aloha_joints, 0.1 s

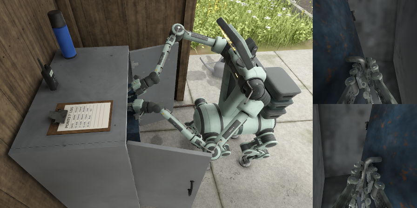R joints 107 15 -120 87 33 -47 14, 785 25 744, 88 18 -44, -44 0 -90, 10. L joints 49 31 -44 96 20 -42 -51, 786 91 745, 91 -33 -26, 27 0 96, 10. Torso joints 135. Camera 627 866 1586, -5 -68 -73, -100 8 -1
[0.848, 0.543, -0.775, 1.670, 0.349, -0.736, -0.887, 0.09, 1.860, 0.269, -2.093, 1.515, 0.574, -0.817, 0.238, 0.09, 0.135]

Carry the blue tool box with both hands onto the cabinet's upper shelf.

[0.910, 0.483, -0.805, 1.469, 0.390, -0.623, -0.943, 0.00, 1.796, 0.195, -2.100, 1.303, 0.591, -0.713, 0.188, 0.00, 0.136]
